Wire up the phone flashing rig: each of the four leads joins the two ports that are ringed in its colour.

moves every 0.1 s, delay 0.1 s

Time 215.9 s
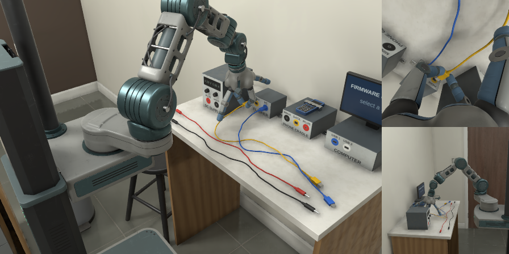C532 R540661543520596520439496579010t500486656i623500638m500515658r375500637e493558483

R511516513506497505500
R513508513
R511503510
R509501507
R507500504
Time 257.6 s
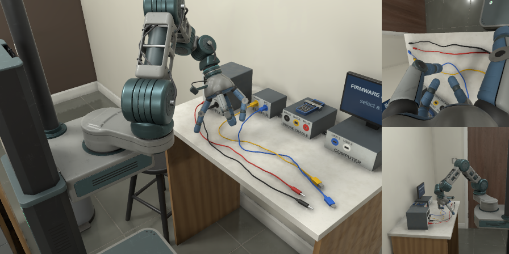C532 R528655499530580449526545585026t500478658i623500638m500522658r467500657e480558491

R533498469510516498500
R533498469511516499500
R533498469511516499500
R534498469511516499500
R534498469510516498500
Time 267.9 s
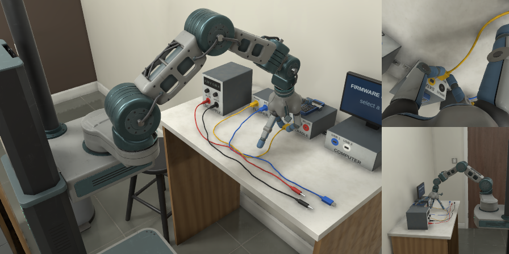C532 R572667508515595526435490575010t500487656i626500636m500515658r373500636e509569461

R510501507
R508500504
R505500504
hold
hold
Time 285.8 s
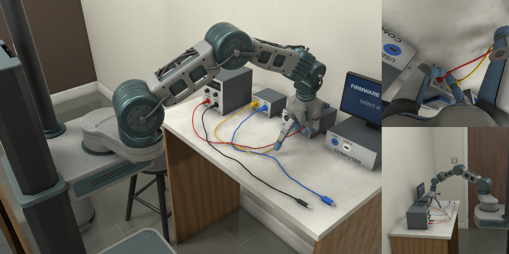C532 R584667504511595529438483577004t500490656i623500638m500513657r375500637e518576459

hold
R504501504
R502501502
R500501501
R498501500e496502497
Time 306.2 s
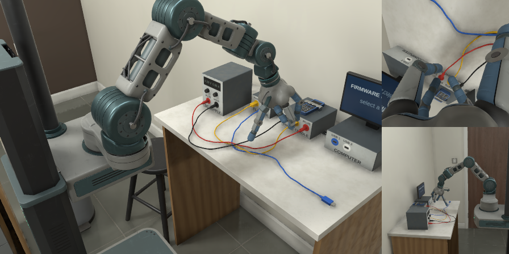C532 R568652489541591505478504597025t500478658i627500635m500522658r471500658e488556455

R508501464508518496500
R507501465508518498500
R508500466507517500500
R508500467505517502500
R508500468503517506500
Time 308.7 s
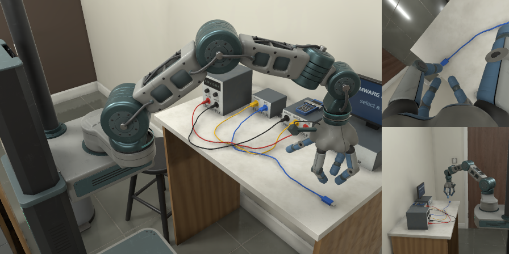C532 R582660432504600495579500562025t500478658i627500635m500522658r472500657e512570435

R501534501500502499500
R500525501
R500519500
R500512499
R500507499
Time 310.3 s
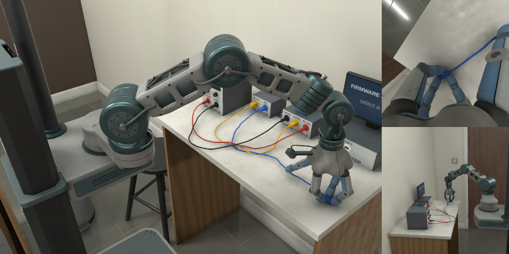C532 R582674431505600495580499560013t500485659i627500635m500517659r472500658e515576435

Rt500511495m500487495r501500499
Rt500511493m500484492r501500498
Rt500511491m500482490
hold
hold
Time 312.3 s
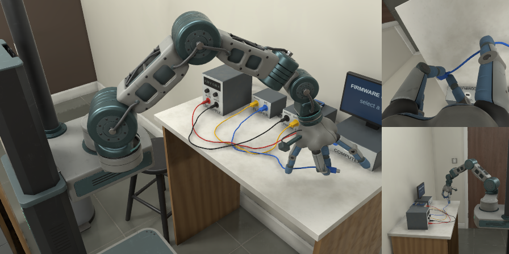C532 R585659446539592495529493595009t500487656i603500653m500515658r403500656e497562440

R503498524497484494500i495500502
R504497523498483498500
R504498522498482502500
R504498520498482503500
R504498521498482504500
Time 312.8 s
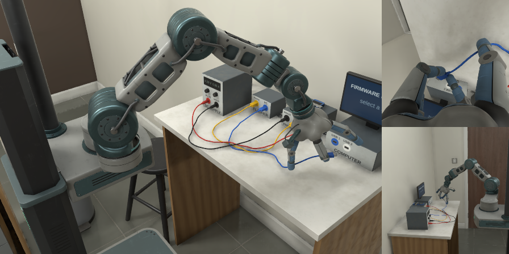C532 R586658458544590504498497600009t500487656i598500655m500515658r403500656e498562442

R504498521498482504500
R504498521498482504500e509507503
R504497520498482503500
R505499519498482503500
R506503518498483504500
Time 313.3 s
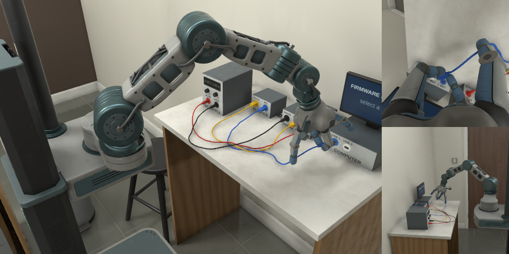C532 R588657469535593513465500594009t500487656i598500655m500515658r403500656e503565444

R507507515498483504500
R507512511498482503500
R506512506499486502500
R504506503499493501500
hold
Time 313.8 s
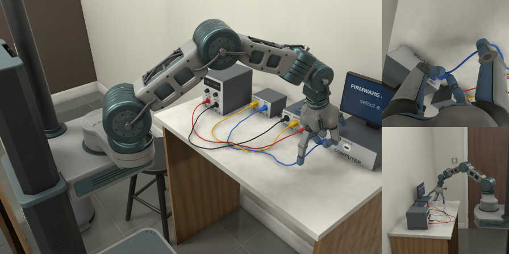C532 R592661475525595519440500580009t500487656i598500655m500515658r403500656e511571446

hold
hold
Rt500531478i509500495r492500496
Ri521500487r488500494
Ri521500486
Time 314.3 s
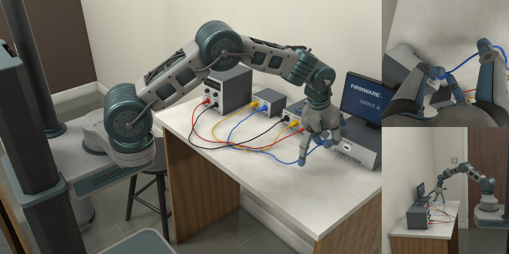C532 R592661476525595519440500580009t500487656i605500651m500515658r397500653e511571446

Ri520500485
Ri513500489
hold
hold
Rt500532477
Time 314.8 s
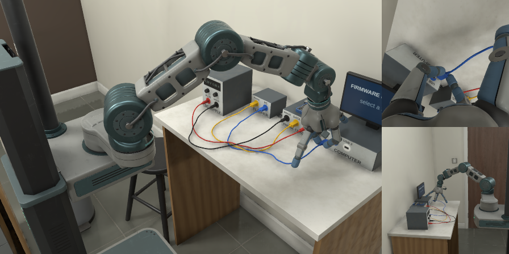C532 R592661476525595519440500580009t500487656i625500636m500515658r391500650e511571446

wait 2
R505510502504497503500
R510518504508494505500
R514517506507495504500
R514508509
R511502510
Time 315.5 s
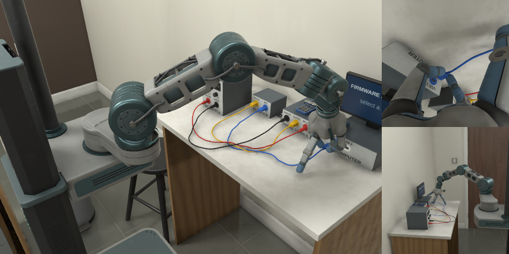C532 R596667478519594527435491576009t500487656i625500636m500515658r391500650e520578446

R509501507
R507501504
R504501503
R503500503
hold
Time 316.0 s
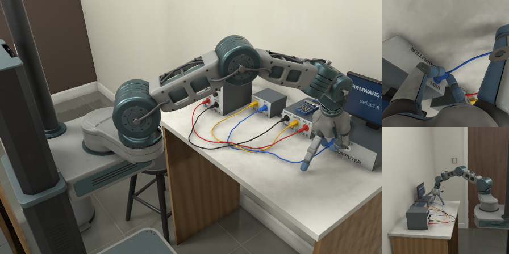C532 R599667480519594527435491576009t500487656i625500636m500515658r391500650e522580447

hold
R503501503
R505501504
R507500505
R507500506
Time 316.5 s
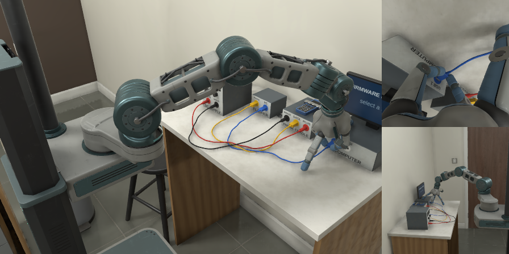C532 R600668481519594527435491576009t500487656i625500636m500515658r391500650e523581448

R508499507
R508498507
R508498507
R506499505
R506499505
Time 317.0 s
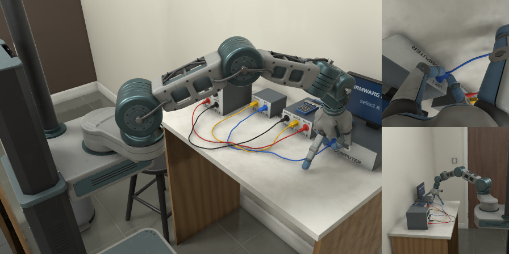C532 R601667482518594527436491576009t500487656i625500636m500515658r391500650e524582449

hold
R506499505500500498500
hold
hold
R504500503
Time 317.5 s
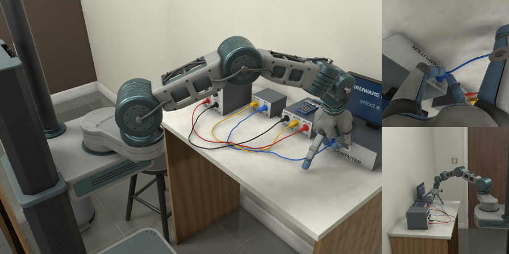C532 R601667482519595527436491576009t500487656i625500636m500515658r391500650e524581449

R502500502
R500500500
R498500499e496500497
Re496503497
hold
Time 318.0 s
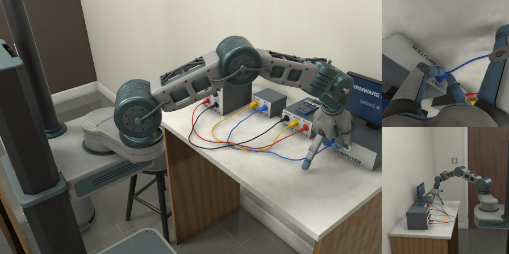C532 R600667481520594527435492576009t500487656i625500636m500515658r391500650e522581448

hold
Rt500525484m500458466
R500500501t500509495i501500500m500483491
Rt500499500i499500500m500501500
R500501502t500497500i499500500m500503500
Rt500495500m500505500
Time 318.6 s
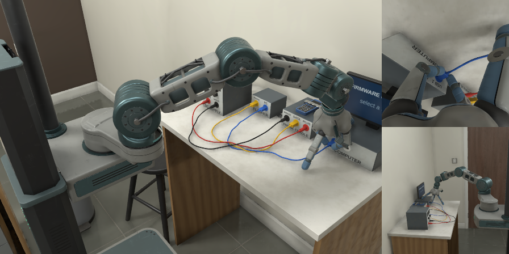C532 R600667481520594527436492576014t500484656i624500637m500518659r391500650e522582448

R500500501t500493500i501500500m500506499r493500495
R499494498t500493501m500504499r489500492
R497487496t500497501r488500491
R493481493t500500501i499500501r491500493
R489477491i499500501r495500495
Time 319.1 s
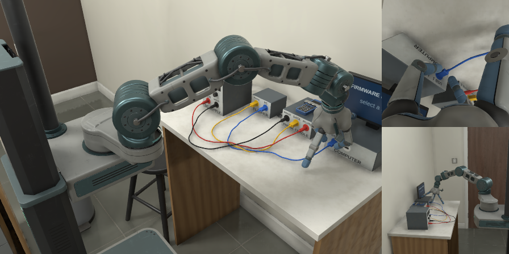C532 R599663480520594527435492576026t500477657i625500637m500522658r379500641e520579447

R484472488m500499500r497500497
R481471487r498500498
R486481491
hold
hold
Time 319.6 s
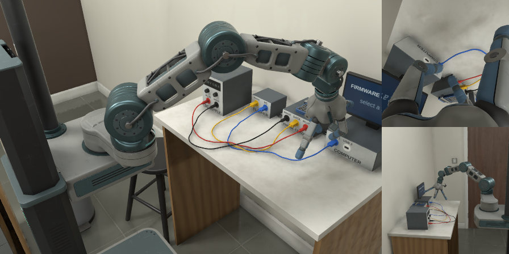C532 R592652475520594527436492576024t500478658i624500638m500521658r376500638e513570442

hold
hold
R480489495497502496500t500488500m500512500
R459479489494504492500t500477500m500524500
R446472485492505489500t500476500m500524500
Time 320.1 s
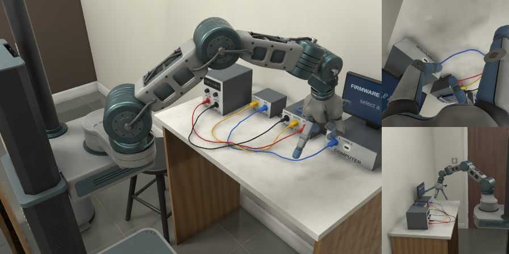C532 R585648474526594523437498578044t500468658i624500638m500530658r376500638e502563441

R448475485492505490500
R451477487492504490500
R449476486492504490500
R448475486492505490500
R453478487492505491500m500501500
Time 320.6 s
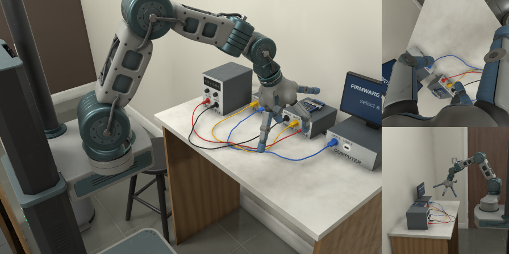C532 R558635465546589507446521582076t500452658i624500638m500547658r376500638e467546438

R471486492
R490495497498501499500
R501501500499500501500
hold
hold
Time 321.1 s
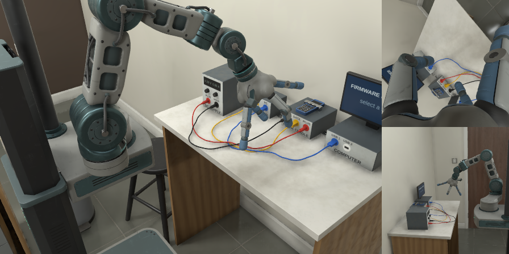C532 R551631463550587502449528582076t500452658i624500638m500547658r376500638e459543437

hold
hold
hold
hold
hold
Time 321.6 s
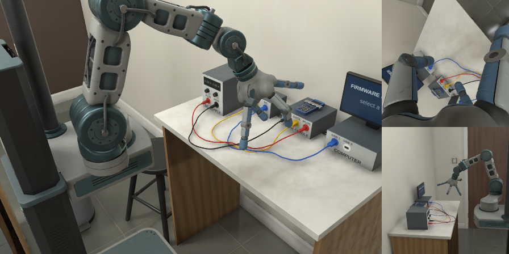C532 R551631463550587502449527582076t500452658i624500638m500547658r376500638e459543437

hold
hold
hold
hold
hold
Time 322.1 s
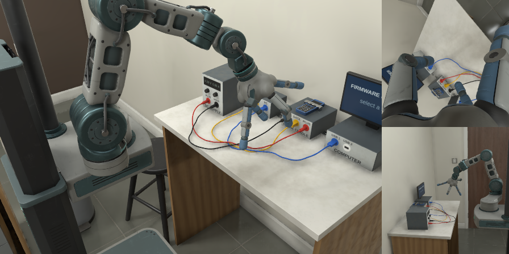C532 R551631463550587502449527582076t500452658i624500638m500547658r376500638e459543437

done
